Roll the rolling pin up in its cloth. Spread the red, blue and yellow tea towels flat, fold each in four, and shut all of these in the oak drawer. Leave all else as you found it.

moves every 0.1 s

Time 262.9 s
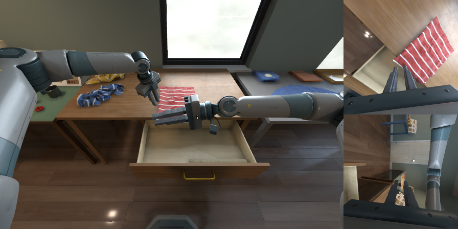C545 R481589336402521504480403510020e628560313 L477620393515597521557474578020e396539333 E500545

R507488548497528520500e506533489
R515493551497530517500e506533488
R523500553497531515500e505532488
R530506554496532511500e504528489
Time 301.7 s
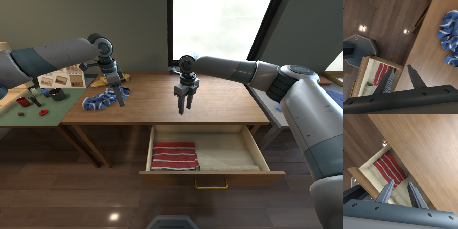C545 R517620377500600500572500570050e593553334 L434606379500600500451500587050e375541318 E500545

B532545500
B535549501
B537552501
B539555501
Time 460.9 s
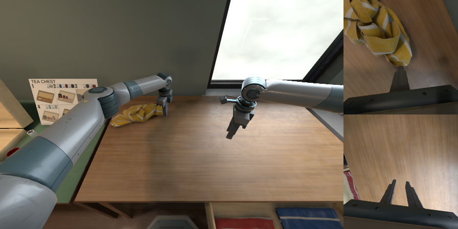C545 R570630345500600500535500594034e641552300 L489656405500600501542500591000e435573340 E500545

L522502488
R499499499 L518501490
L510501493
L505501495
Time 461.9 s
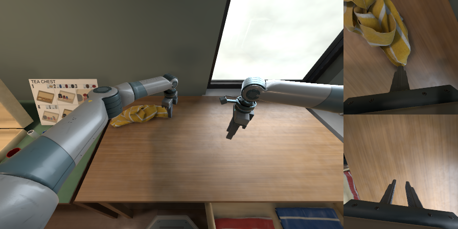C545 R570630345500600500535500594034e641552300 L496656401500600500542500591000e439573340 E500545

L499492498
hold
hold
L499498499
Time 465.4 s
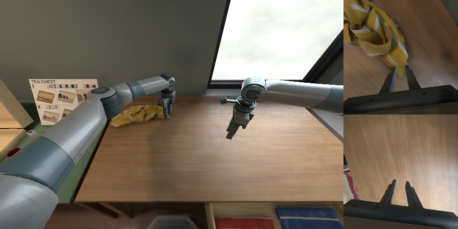C545 R570630345500600500535500594034e641552300 L492657403500600500554500584030e437574340 E500545

L499503498500500500490
L499503498500500500490
L499503498500500500490
L499503499500500500494e504499500
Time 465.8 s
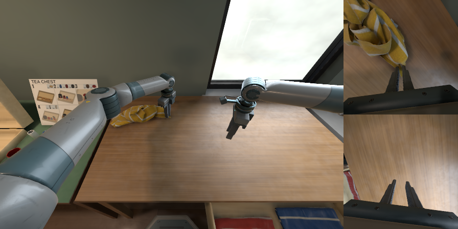C545 R569630345500600500535500594034e641552300 L492657403500600500554500584011e436574340 E500545

L499503499500500500494
hold
hold
hold
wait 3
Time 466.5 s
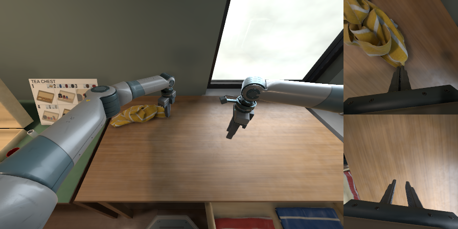C545 R570630345500600500535500594034e641552300 L492656403500600500554500584003e437573340 E500545

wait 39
L499499498
L499494498
L499486498
L499477499
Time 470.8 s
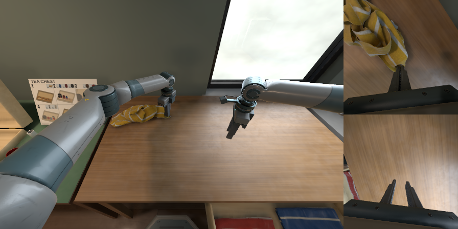C545 R569630344500600500535500594034e641551299 L492654403499600500554500584003e436572340 E500545

L499468498
L499463498501501500500
L500457499502501500500
L501452499503502500500
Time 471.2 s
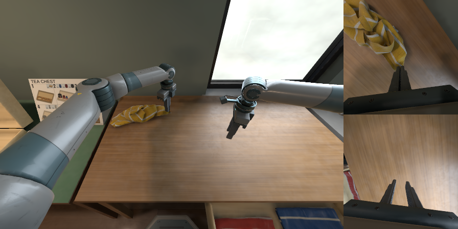C545 R570630344500600500535500594034e641551299 L492641403500600502555499584003e433566341 E500545

L503449498504502500500e493472502
L504448497504503500500e493468501
L504448497504503500500
L504448497504503500500
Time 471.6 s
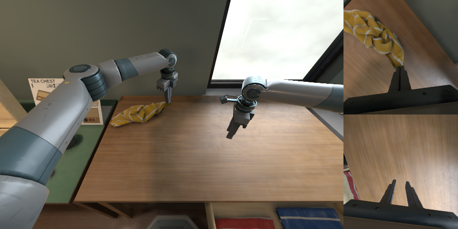C545 R570629344500600500535500594034e641551300 L494623402500600507557495582003e430554342 E500545

L504447497505503500500
L503447497506503500500
L502447498507504501500
L502447499508504501500
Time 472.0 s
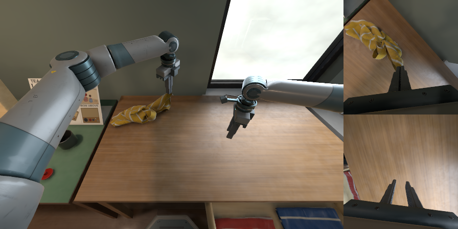C545 R570629344500600500535500594034e641551299 L495605402500599515561489579003e427544341 E500545

L502447499508504501500e498469497
L503448498507504501500
L503447498507504501500
L503448498507504501500
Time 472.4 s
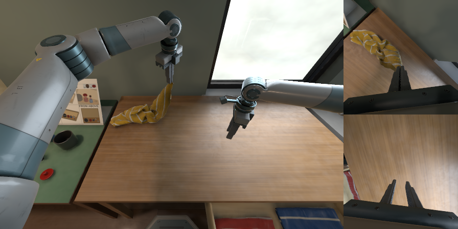C545 R570630344500600500535500594034e641552300 L496588402499597523565483574003e426534340 E500545

L502447498508504501500
L502448498507504500500
L502451498507503500500e502473494
L501456498506503500500
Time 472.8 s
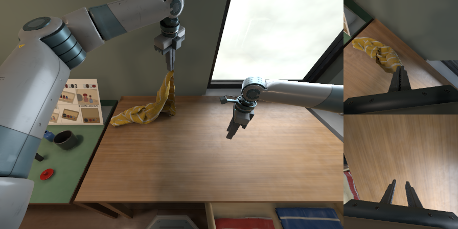C545 R570630344500600500535500594034e641552300 L498570402500595532568477570003e425525338 E500545

L501463498505503501500
L500469498504502501500
L500476499504502501500
L500482499
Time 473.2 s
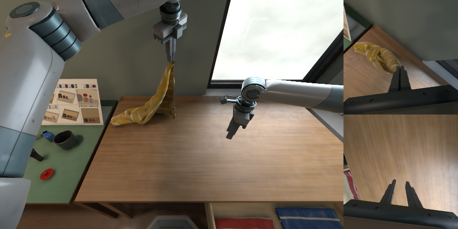C545 R570630345500600500535500594034e641552300 L498560402500593537570474566003e426519336 E500545

hold
hold
L499498498
hold
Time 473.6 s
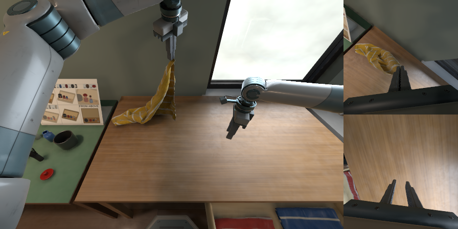C545 R570630345500600500535500594034e641552300 L498559402500593537570474566003e426517336 E500545

hold
hold
hold
R499498499 L499498499
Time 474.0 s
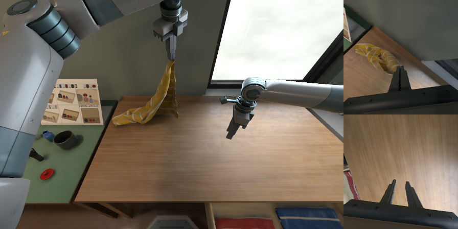C545 R570630345500600500535500594034e641552300 L498559402500593537570474566003e426517336 E500545

R499495499e499497501 L499495499e501497500
R499489499e499491501 L499489499e501490500
R499481499e499483501 L499481498e501483500
R499473499e499477501 L499473498e502477500
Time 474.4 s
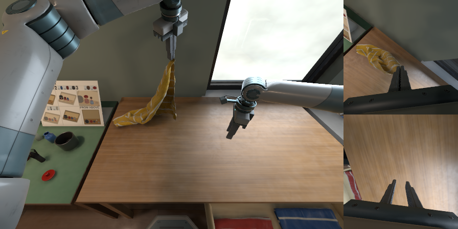C545 R569630344500600500535500594034e641553299 L498558402500593537570474566003e426518335 E500545

R499467499e499472501 L499467498e503473500
R499465499e499470501 L499465499e503471500
R499467499e499470501 L499467499e502472500
R499470499e499472502 L498470499e502473501
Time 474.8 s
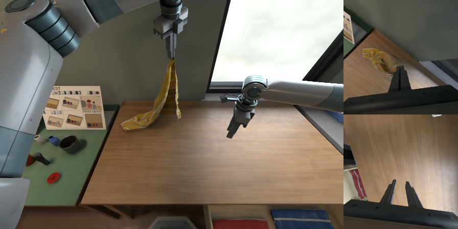C545 R569628345500600500535500594034e641552299 L498557402500593537570474566003e427517335 E500545

R499471499e499472502 L498470499e501473501
R499470499e499472502 L498470499e501473501
R499470499e499472501 L499470498e502473501
R499470499e499472501 L499470498e502473501
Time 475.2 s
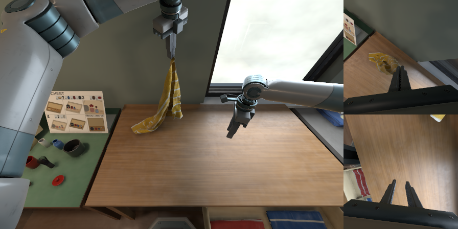C545 R569628344500600500535500594034e641552299 L498557402500593537570474566003e426517335 E500545

R499471498e499472501 L499471498e501474501
R499472499e499473502 L499472499e501474501
R499475499e499474502 L499475499e500476501
R499481499e498479502 L498481499e500480501
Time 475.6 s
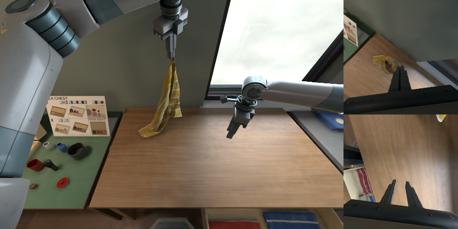C545 R569629345500600500535500594034e641553299 L498558402500593537570473566003e426518335 E500545

R499489499 L498489498
hold
hold
hold
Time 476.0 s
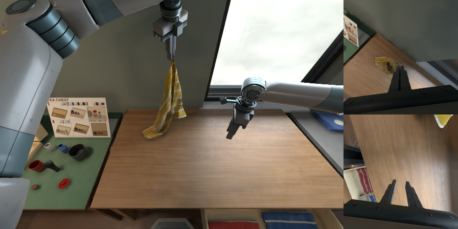C545 R570630345500600500535500594034e641552299 L498559402500593537570474566003e426517335 E500545

hold
hold
R499498498 L499498498 B499499500
B490496500
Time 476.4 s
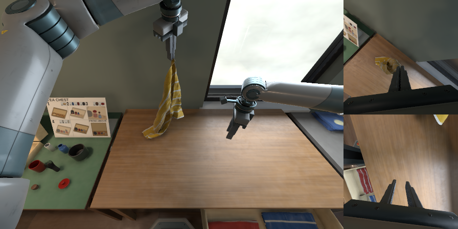C545 R570630344500600500535500594034e641552299 L498559401500593537570474566003e426517335 E500545

B476490499
B463483499
B457480499
B458481499
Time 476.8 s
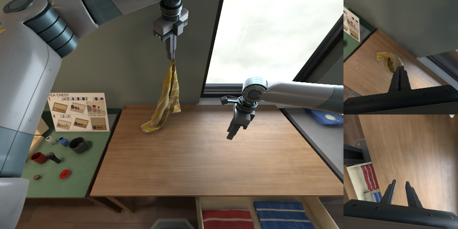C545 R570630343500600500535500594034e640552301 L498558400500593537570473566003e424516338 E500545

B466485498
B481491499
B494495500
B498489501
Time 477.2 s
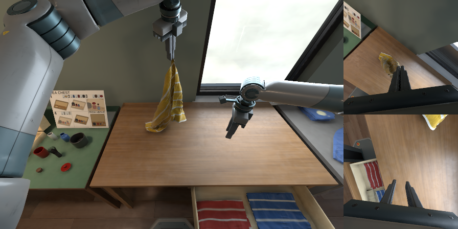C545 R569630346500600500535500594034e640552302 L498559403500593537570474566003e426517337 E500545

L497502503500500499500 B493477500
B487464500
B483454499
B480446500
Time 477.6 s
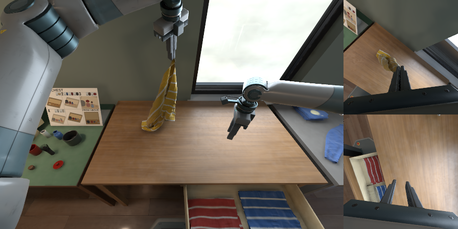C545 R571630344500600500535500594034e640552300 L499558400501593538570473566003e424516336 E500545

B478443500
B479443500
B481447500
B483452500
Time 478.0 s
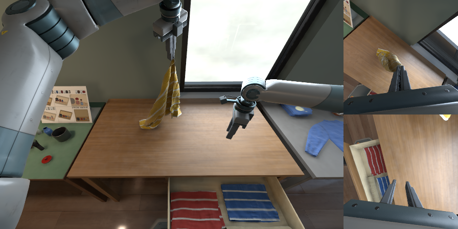C545 R569630345500600500535500594034e637552300 L498559402500593537570473566003e422517336 E500545

B486461500
B490471500
B494483500
hold
